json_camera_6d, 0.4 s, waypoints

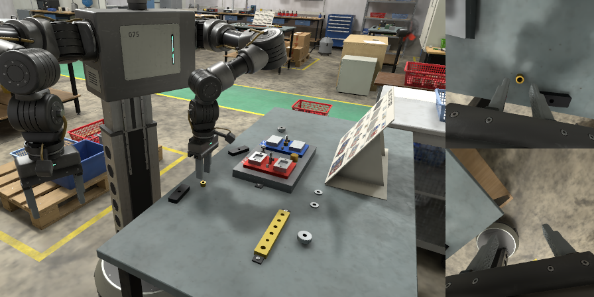R -354 121 692, -3 90 43, -79 24 -56, 80. L -62 76 1031, -3 90 43, -46 37 -80, 36. Base. Camera 1422, 3 -90 -44
{"right": {"position": [-0.354, 0.121, 0.692], "rotation": [0.612, 0.356, -0.706, -0.790, 0.245, -0.562], "gripper": 0.080}, "left": {"position": [-0.062, 0.076, 1.031], "rotation": [0.886, 0.226, -0.405, -0.463, 0.373, -0.804], "gripper": 0.036}, "base": [0.000, 0.000, 0.000]}

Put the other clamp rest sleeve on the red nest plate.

{"right": {"position": [-0.354, 0.121, 0.692], "rotation": [0.612, 0.356, -0.706, -0.790, 0.245, -0.562], "gripper": 0.080}, "left": {"position": [-0.063, 0.109, 1.047], "rotation": [0.886, 0.226, -0.406, -0.463, 0.372, -0.804], "gripper": 0.036}, "base": [0.000, 0.000, 0.000]}
